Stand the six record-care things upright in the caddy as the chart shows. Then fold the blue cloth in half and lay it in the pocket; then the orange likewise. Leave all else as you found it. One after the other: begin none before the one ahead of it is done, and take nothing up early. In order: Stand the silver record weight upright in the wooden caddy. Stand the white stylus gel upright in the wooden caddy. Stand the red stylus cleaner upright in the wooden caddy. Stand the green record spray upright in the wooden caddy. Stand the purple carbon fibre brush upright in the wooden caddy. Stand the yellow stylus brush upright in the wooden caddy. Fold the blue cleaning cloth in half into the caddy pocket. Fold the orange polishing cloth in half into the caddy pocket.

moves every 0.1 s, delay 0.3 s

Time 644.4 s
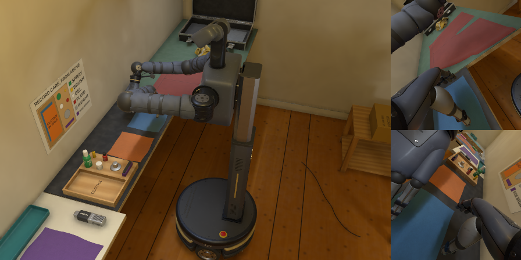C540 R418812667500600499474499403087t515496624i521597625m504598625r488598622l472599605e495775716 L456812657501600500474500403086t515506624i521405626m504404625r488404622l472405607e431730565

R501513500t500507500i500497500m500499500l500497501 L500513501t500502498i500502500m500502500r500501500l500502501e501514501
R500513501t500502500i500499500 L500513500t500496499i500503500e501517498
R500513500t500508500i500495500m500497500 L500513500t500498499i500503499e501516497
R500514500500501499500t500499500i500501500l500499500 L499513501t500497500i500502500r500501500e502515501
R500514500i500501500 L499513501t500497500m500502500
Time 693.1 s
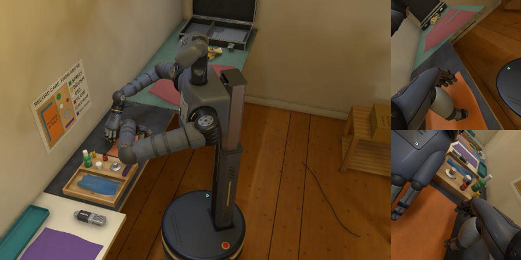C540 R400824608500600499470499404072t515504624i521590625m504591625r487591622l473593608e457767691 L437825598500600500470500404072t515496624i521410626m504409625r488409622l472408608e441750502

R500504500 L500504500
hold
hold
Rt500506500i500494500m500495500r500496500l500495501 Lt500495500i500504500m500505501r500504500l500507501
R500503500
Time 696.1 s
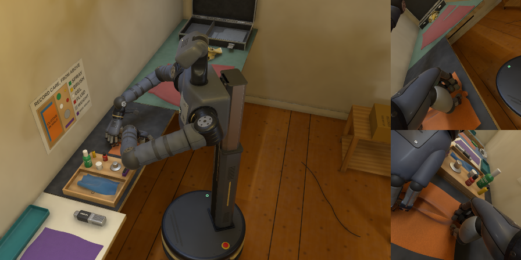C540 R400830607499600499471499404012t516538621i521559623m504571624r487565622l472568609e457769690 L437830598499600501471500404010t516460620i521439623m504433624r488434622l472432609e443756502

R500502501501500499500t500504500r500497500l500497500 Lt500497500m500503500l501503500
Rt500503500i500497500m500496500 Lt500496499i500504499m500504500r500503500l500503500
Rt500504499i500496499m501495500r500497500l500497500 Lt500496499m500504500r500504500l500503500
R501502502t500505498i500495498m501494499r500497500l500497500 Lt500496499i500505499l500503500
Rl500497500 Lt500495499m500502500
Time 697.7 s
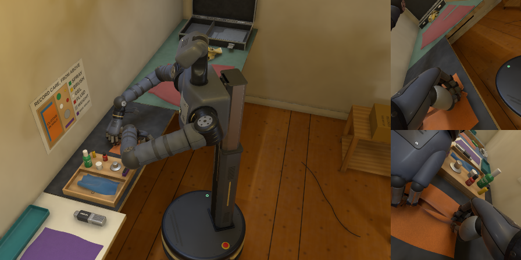C540 R400830608500600500470500404001t516542621i521556624m505559624r487556622l472557609e457769690 L437830598500600500471500404000t516456621i521443624m504442624r488445622l472444609e443755502

Lt501492497i499508497r500501500l500501500
Rm500498499r500499500 Lm500502499
Rr500499500l501499500
Lr500501500
Rt500510497 Ll500501500
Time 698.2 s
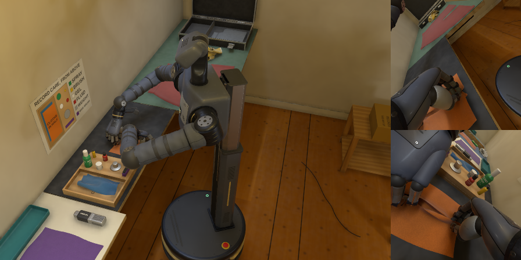C540 R400830608500600500470500404000t516542622i521555625m505558624r487554622l472555609e457769690 L437830598500600500471500404000t515454621i520445624m504444624r488446622l472445609e443755502

hold
Ri499490497r500499500
R500499500m500497500l500499500 L500498500
R500496500 L500496500
R499493501t501511495i499489496r500499500 L500492500
R500489500i499489496m500497499r500498500l500498500 L500489500
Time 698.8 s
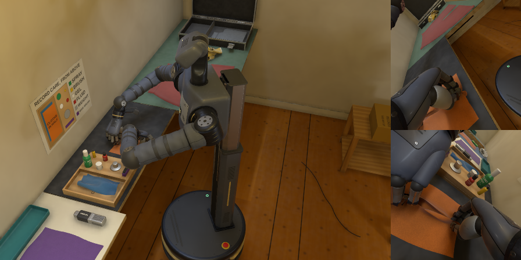C540 R401829608500600500470500404000t516542623i521555626m505558624r487552622l473554609e457769690 L438830597500600500471500404000t515453620i520445624m504445623r488447622l472446609e443755502

R501486499 L500486500
R500484499 L500484500t502494498
R500484500t501512496 L500484500t500508504i501500501m500500502r499504500l500503500
R500485500 L500486500t501506504i501502501m500502502r500502500l500501500
R500491500 L500492500t501504504i500503501
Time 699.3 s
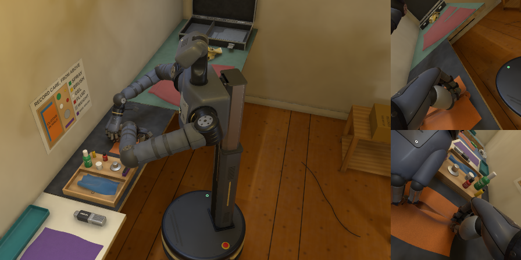C540 R400823608500600500470500404000t516541623i520555626m504556624r487550622l473552609e457766691 L438823598500600500471500404000t514453620i520445624m504445623r488447622l472446609e442751501

Ri500489496m500497499 Lt501499501i500505500m500505500
Rt501512495 L500500500t501494498i499504498m500502499
R500500500 Lt501486495i499508497m501504498
Rt501513495i499488496 Lt502485494i499509496m501504498
Lt501495499i500504499m500501500
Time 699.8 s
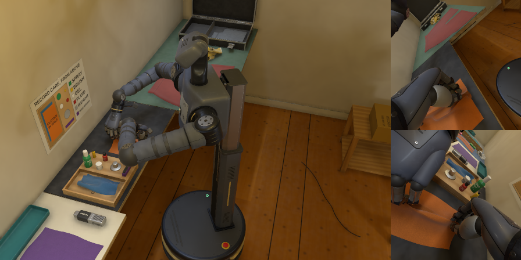C540 R400819608500600500470500404000t516542623i521555626m504556625r487550622l473552609e456764692 L437819598500600500471500404000t515458625i521448626m504449625r488449622l472447609e441749501

Lt501498499 B500500500
Rr500499500l500499500 L500500499i500503499
Rm500497499
Li500503499
hold
hold
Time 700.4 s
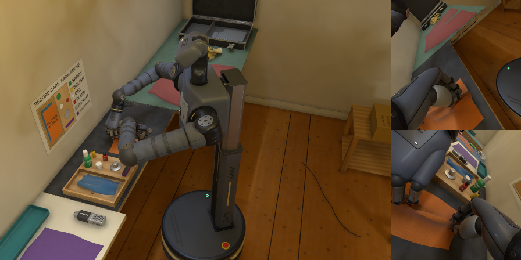C540 R400819608500600500470500404000t516541623i522554626m504556625r487550622l472552609e456764692 L437819597500600500471500404000t515457624i521447626m504449625r488449622l472447609e441749500

Lt500499499i500501499m500499500r499498500l500499500
L500500501t500508501i500493501m500491501r499491500l499492501
L500501502500499500500t500519501i500480502m500485501r499483501l499484501
L499502503t500522500i500481500m500483500r500480500l501484500
L499503503500499500500t500516500i499485499m500486500r501487499l501488500
L499504503i499494498m500490500r501492499l501491499
L499506502500499500500l500494499
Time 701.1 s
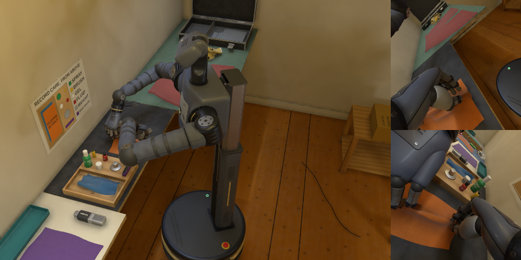C540 R400819608500600500471500404000t516541623i522554626m504556625r487549622l472551609e456764692 L437820598500600500471500404023t515472625i522432627m504436625r487434623l471433610e441750501

L499507502
L500508501501499500500
L500508501
L500509500
L500510500
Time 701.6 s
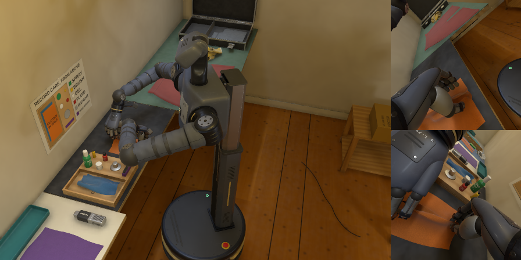C540 R400819608500600500470500404000t516541623i522554626m504556625r487549622l472551609e456764692 L437823600500600500473500404039t515480624i521426625m504426626r488426622l472424609e442752503

L500511500
L500510500e504512501
L501509500e505513500
L500507500e504511500
L500505499e502506500
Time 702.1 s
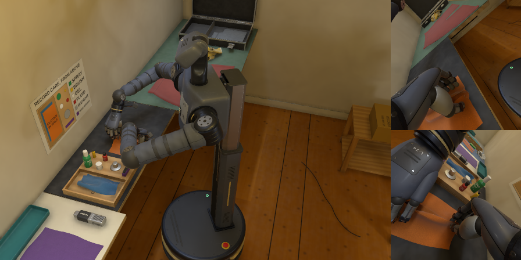C540 R400819608500600500470500404000t516541623i522554626m504556625r487549622l472551609e456764692 L437829600500600501473501404039t515480624i521426625m504426626r488426622l472424609e443757503

Le501503500
hold
hold
L500503499t500495500i501504500m500505500r500504500l500505500
Lt500494500r500505500l500506500
Li500504500m500505500l500506500
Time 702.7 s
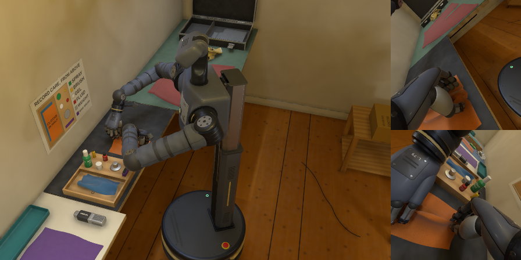C540 R400819608500600500471500404000t516541623i522554626m504556625r487549622l472551609e456764692 L437830600500600501473501404039t515480624i521426625m504426625r488426622l472424609e444759503

Lt500499500i500504500m500506500r500505500l501506500
Li500504500m500505500r500505500l501505500
Li500505500m500506500r500505500l500505500
R500499500 Li500505500m500506500r500505500l500504500
Li500505500m500506500r500505500l500504500
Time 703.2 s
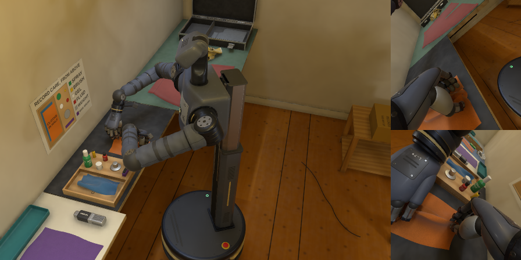C540 R400819608500600500471500404000t516541623i522554626m504556625r487549622l472551609e456764692 L437830600500600500473500404032t515479625i521431625m504433626r488433622l473433609e444759503

Li500506500m500506500r500505500l500505500
Li500507500m500506500r500505500
Li500502500m500506500r500505500l500504500
Li500501499m500506500r500505500l500504500
Lm500506500r500505500l500504500
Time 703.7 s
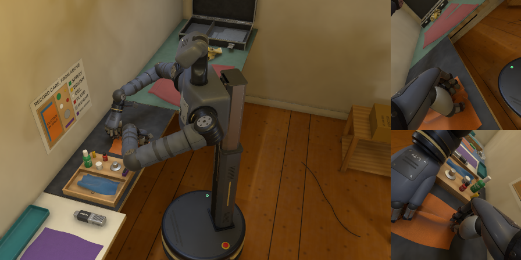C540 R401819608500600500470500404000t516541623i522554626m504556625r487549622l472551609e456764692 L437830600500600501473501404027t515480625i521435626m504442626r488441622l472440609e444759503

Lm500506499r500505500l500505500
Lt500497500i500502500m500502499r500503500
Lt501490498i500505499m501503498
Lt501483497i499508498m501504498
Lt501480495i499511497m501505498
